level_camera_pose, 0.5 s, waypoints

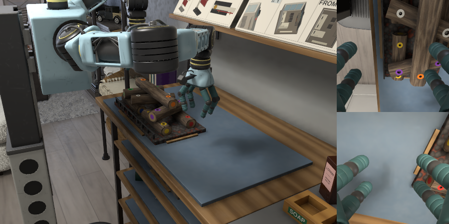R 94 406 918, -1 100 0, -74 0 68, 52, tips 18 -34 130, 19 34 131, -19 34 131, -19 -34 131. L -109 332 1152, -1 100 -2, 87 2 49, 80, tips 19 48 131, 19 -48 131, -19 -48 131, -19 48 131. Base. Camera 572, 0 41 91, 100 -1 0
R523602480499600500426500568052t500500500i500500500m500500500r500500500 L473583538499600498587502549080t500500500i500500500m500500500r500500500 B500500500

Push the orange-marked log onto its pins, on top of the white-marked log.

done
